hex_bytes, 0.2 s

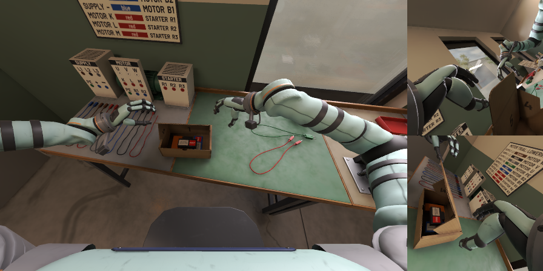R 73 362 348, -23 97 9, -65 -22 72, 59, tips 12 4 104, 18 76 105, 3 76 105. L -179 328 323, 80 50 34, -44 87 -23, 43, tips 12 -12 105, 18 -67 105, 3 -67 105. Base. Head 0 50. Camera 1434, 0 80 59, 100 0 0

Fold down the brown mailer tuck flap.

8008008008008008003F180080080080080080080080080082882C84083180882F774800800800800800800800800800800800800800800
